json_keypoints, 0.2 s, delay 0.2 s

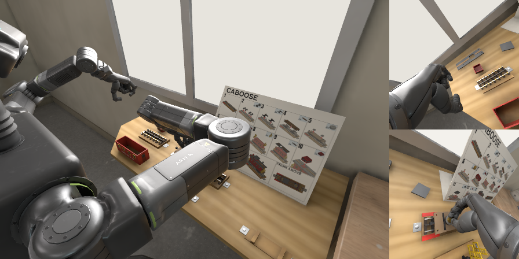R 464 -12 81, 1 0 -100, 82 -57 1, 0, tips 9 41 123, 23 52 124, 6 57 122, -10 43 56, -22 42 51. L 447 326 199, 0 0 -100, -100 0 0, 23, tips 17 -20 106, 17 -74 107, 6 -44 74, -10 -40 66, -21 -39 59. Base. Camera 26 -451 586, 62 55 -56, 65 -76 -3
{"right": {"points": [462.5, -11.1, 201.4, 455.8, -5.9, 81.3, 472.2, -17.3, 81.6], "thumb": [8.8, 41.0, 122.5], "index": [22.8, 51.6, 123.7], "middle": [6.2, 57.4, 122.3], "ring": [-10.0, 42.6, 56.0], "little": [-21.7, 41.6, 50.7]}, "left": {"points": [446.6, 326.8, 318.5, 425.3, 326.4, 198.4, 468.7, 326.4, 198.6], "thumb": [16.7, -20.4, 106.5], "index": [16.6, -73.7, 107.3], "middle": [6.4, -43.8, 74.1], "ring": [-9.7, -40.2, 66.3], "little": [-21.2, -39.0, 59.4]}, "base": [0.0, 0.0, 0.000]}

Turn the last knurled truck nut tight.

{"right": {"points": [461.8, -12.3, 198.6, 452.9, -7.1, 78.6, 469.6, -18.6, 78.6], "thumb": [16.9, 54.4, 117.7], "index": [21.8, 46.8, 121.7], "middle": [5.5, 49.6, 121.2], "ring": [-10.5, 42.1, 56.5], "little": [-21.1, 41.1, 51.0]}, "left": {"points": [449.3, 327.0, 317.4, 427.5, 326.5, 197.4, 471.1, 326.5, 197.4], "thumb": [16.2, -19.8, 106.6], "index": [16.6, -73.8, 107.3], "middle": [6.4, -43.7, 73.7], "ring": [-9.8, -40.5, 65.7], "little": [-21.0, -39.0, 59.4]}, "base": [-0.1, -0.2, 0.000]}
